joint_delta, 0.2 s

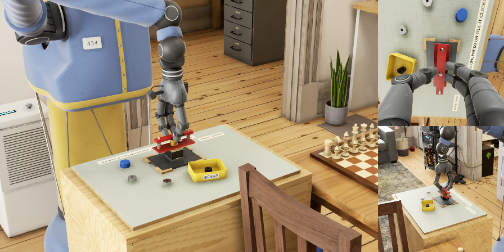R joints 121 19 -115 108 -68 23 -7, 701 -4 103, 0 -1 -100, -100 -7 0, 14, tips 0 -19 176, 15 17 178, -15 17 178. Torso joints 526. Camera 2249 -754 894, -81 42 -41, 47 88 -1

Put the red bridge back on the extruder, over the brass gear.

R498500500501501498501486t500510496i500491497m500491497
